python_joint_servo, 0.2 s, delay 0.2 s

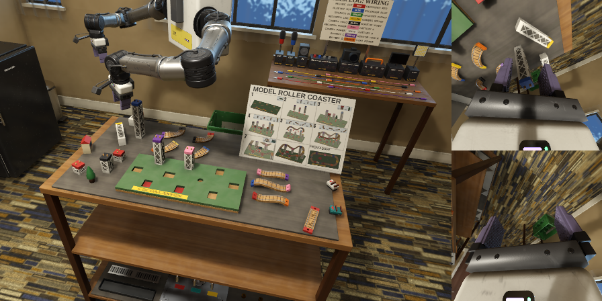R joints 34 66 -39 127 73 -100 50, 385 -340 207, 0 0 -100, 0 -100 0, 94. L joints 84 53 -96 117 86 -72 70, 458 204 210, 1 -19 -98, 11 -98 19, 49. Torso joints 420. Base. Camera 754 1316 782, -48 -65 -58, -83 56 6
right.servo_j([0.600, 1.149, -0.678, 2.221, 1.274, -1.751, 0.877])
right.gripper.move(0.094)
left.servo_j([1.463, 0.922, -1.671, 2.035, 1.502, -1.256, 1.222])
left.gripper.move(0.049)
torso.move(0.420)
base.move(0.000, 0.000, 0.000)

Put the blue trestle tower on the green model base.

right.servo_j([0.601, 1.149, -0.677, 2.221, 1.274, -1.752, 0.877])
left.servo_j([1.482, 0.879, -1.677, 2.152, 1.609, -1.372, 1.859])
